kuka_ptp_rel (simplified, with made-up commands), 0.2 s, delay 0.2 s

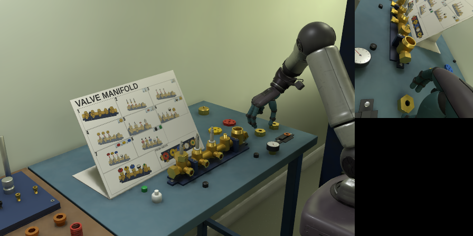R joints 17 37 -31 86 55 80 -122, 497 -204 51, 0 1 -100, 52 85 0, 51, tips 15 14 124, 23 79 125, 6 80 125, -10 40 66, -21 39 60. Torso joints 604. Base. Camera -217 966 632, 65 -65 -38, -71 -70 -1

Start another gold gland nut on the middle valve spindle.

PTP_REL {A1 1.25, A2 1.52, A3 1.19, A4 0.07, A5 1.67, A6 -0.33, A7 -2.10}
GRIP(50.3)
